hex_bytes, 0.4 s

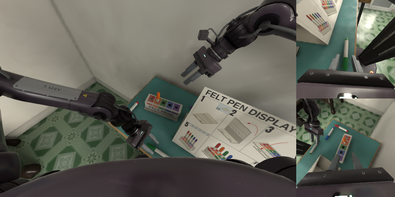R 162 304 330, -54 84 -1, -2 0 100, 38. L 22 496 93, 60 71 -37, -52 0 -85, 38. Base. Camera 534, 0 81 59, 100 0 0

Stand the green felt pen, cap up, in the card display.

800800800800800800A8A7598028A37E8802813A7B800800800
